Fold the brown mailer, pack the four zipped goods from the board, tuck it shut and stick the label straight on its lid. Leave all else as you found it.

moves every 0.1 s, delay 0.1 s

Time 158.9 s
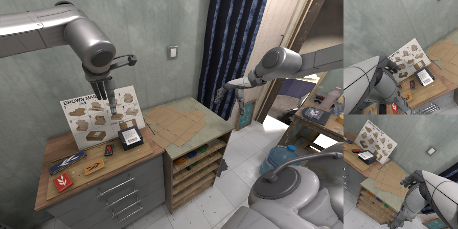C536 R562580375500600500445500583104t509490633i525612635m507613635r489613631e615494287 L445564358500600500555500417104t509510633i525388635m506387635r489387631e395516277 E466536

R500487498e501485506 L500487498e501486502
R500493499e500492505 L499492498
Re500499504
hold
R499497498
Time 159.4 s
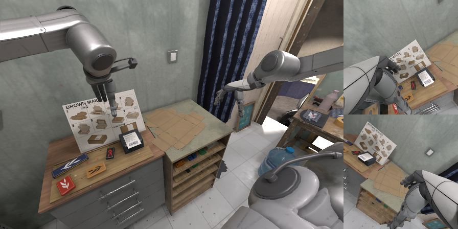C536 R562582375500600500445500583104t509490633i525612635m507613635r489613631e616493288 L445566358500600500555500417104t509510633i525388635m506387635r489387631e395515277 E466536

L500498498
hold
B501498500
B503493498
B507486497
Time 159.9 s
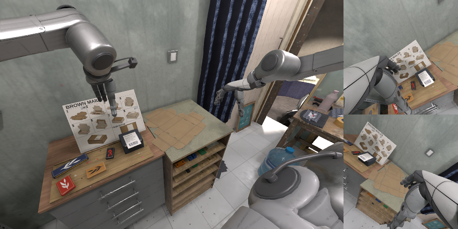C536 R562581375500600500445500583104t509490633i525612635m507613635r489613631e616493288 L445566358500600500555500417104t509510633i525388635m506387635r489387631e395515277 E466536

B511479495
B514471493
B517464491
B520458490
B523453489
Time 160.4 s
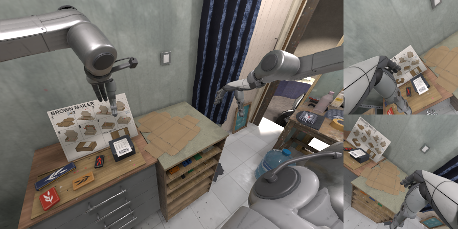C536 R562581375500600500445500583104t509490633i525612635m507613635r489613631e616493288 L446566359500600500555500417104t509510633i525388635m506387635r489387631e396515277 E466536

B524448488
B526444487
B528441487
B529440486
B529439485
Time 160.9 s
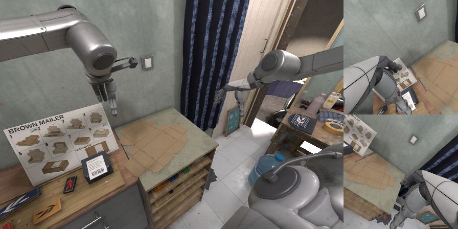C536 R562581375500600500445500583104t509490633i525612635m507613635r489613631e614493285 L446566358500600500555500417104t509510633i525388635m506387635r489387631e393515274 E466536

B528439485
B528440486
B527442487
B526445487
B524449488
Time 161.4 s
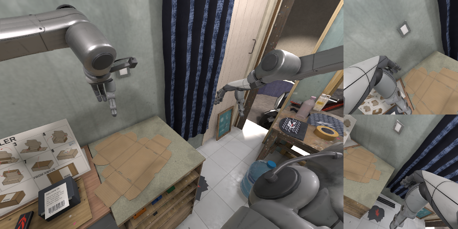C536 R562581375500600500445500583104t509490633i525612635m507613635r489613631e613493285 L445566358500600500555500417104t509510633i525388635m506387635r489387631e393515273 E466536

B523454489
B520459491
B517466492
B513472493
B510479495
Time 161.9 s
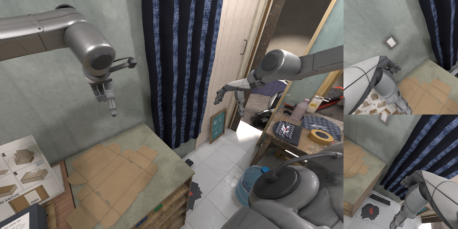C536 R561581374500600499445500583104t509490633i525612635m507613635r489613631e614493285 L445566357500600500555500417104t509510633i525388635m506387635r489387631e393515273 E466536

B506487497
B503494499
hold
hold
hold
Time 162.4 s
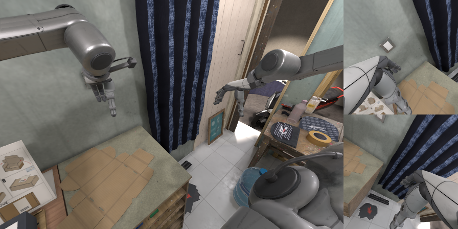C536 R561581374500600500445500583104t509490633i525612635m507613635r489613631e615493287 L445566358500600500555500417104t509510633i525388635m506387635r489387631e394515276 E466536

hold
hold
E506502
E528508
E560517
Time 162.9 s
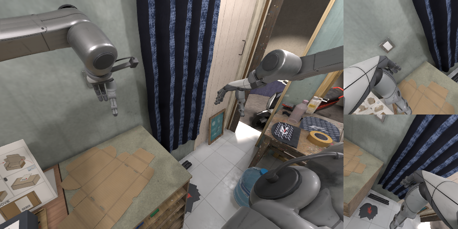C536 R564581374500600500446500584104t509490633i525612635m507613635r489613631e616493286 L447566359500600500554500416104t509510633i525388635m506387635r489387631e395515278 E467536

E594527
E619534
E630538
E625536
E603530
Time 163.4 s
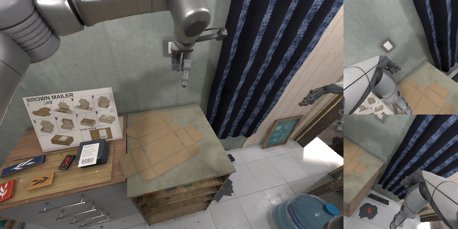C546 R636577314500600500503500600104t509490633i525612635m507613635r489613631e629489212 L531562368500600500497500400104t509510633i525388635m506387635r489387631e443511330 E501546

E569520
hold
hold
hold
hold
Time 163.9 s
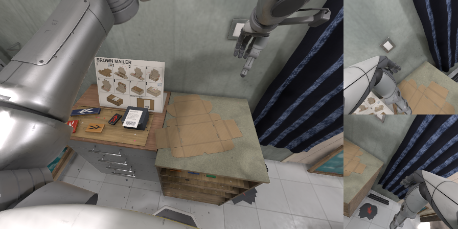C550 R652576280500600500526500596104t509490633i525612635m507613635r489613631e621488182 L563561357500600500473500404104t509510633i525388635m506387635r489387631e468510342 E515550

hold
L498499499
hold
L499500498499500499500
L502503495497500497500
L508508491494500494500
L514513485490500491500
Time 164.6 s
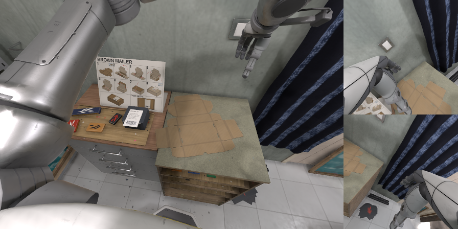C550 R652576280500600500526500596104t509490633i525612635m507613635r489613631e621488182 L564562356503600497473498404104t509510633i525388635m506387635r489387631e468511342 E515550

L520516479485499487500e503522506
L525517473481498483500e502527507
L529515467476496479500e502534508
L532511463470494476500e500543509
L534505462465492473500e500549508
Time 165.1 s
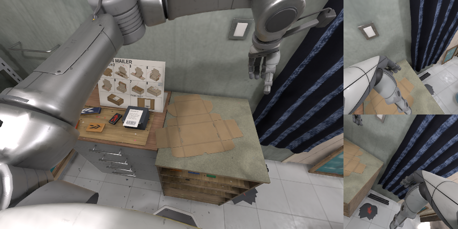C550 R652576280500600500526500596104t509490633i525612635m507613635r489613631e621488182 L581570339536584460473468409104t509510633i525388635m506387635r489387631e469528347 E515550

R498499499 L534496463460489472500e498555506
L532485469453486471500e498562503
L527474480447482470500e494565500
L520465496442479469500e494571495
L510459514436478469500e492573490
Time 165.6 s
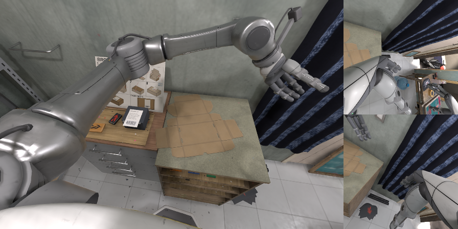C550 R652576280500600500526500596104t509490633i525612635m507613635r489613631e621488182 L599557325577502437464420453104t509510633i525388635m506387635r489387631e467559348 E515550

L498458531431478469500e490574484
L483459541430479470500e489570480
L470464543432482470500e487561479
L459472542434486470500
L451484544434488471500
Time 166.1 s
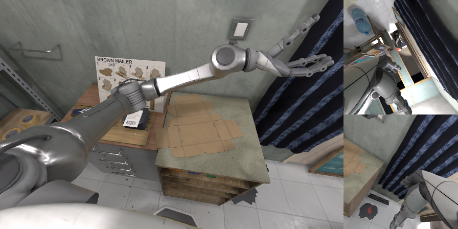C550 R652576280500600500526500596104t509490633i525612635m507613635r489613631e621488182 L589535349565426520425443533104t509510633i525388635m506387635r489387631e459590339 E515550

L445500546434489472500
L442518546435490472500
L441535542436490472500e490546468
L442550536437489473500e489540469
L444563527439487475500e489537468
